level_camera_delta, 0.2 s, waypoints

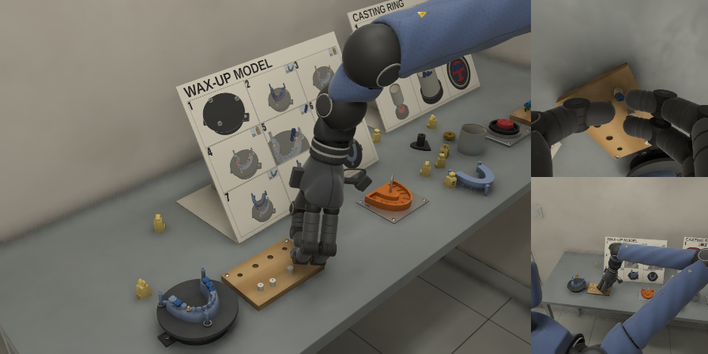R 53 623 743, -22 96 -15, 18 -11 -98, 8, tips 0 -16 159, 15 14 160, -15 15 160. Base. Camera 658, -1 54 84, 100 1 0

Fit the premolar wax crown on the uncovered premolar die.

R500504501500507500500t500501500i500500500m500500500 B500500500
